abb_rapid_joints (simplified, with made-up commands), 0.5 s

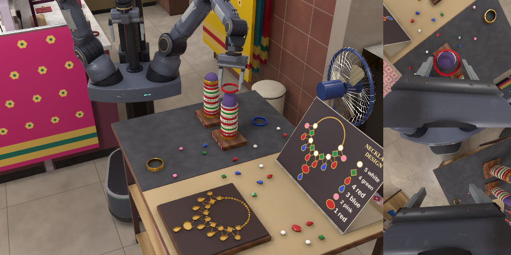R joints -35 18 24 81 -18 99 59, 309 9 402, 0 0 -100, 0 100 0, 110. L joints 37 22 27 74 -18 66 143, 535 404 271, 31 -14 -94, -40 -91 0, 70. Torso joints 523. Base. Camera 1977 131 1093, -82 7 -57, 10 100 -2
T_ROB_R: MoveAbsJ [-34.7,18.3,24.2,81.2,-17.8,99.3,58.8], v10, fine, tool0;
T_ROB_R: g_MoveTo 110.0;
T_ROB_L: MoveAbsJ [37.4,21.6,26.7,74.3,-17.6,66.1,143.1], v10, fine, tool0;
T_ROB_L: g_MoveTo 69.5;
Set_torso [522.6];
Set_base [0.0,0.0,0.0];

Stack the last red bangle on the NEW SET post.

T_ROB_L: MoveAbsJ [40.6,23.9,27.4,80.5,-18.8,57.6,142.8], v150, fine, tool0;
T_ROB_L: g_MoveTo 64.7;
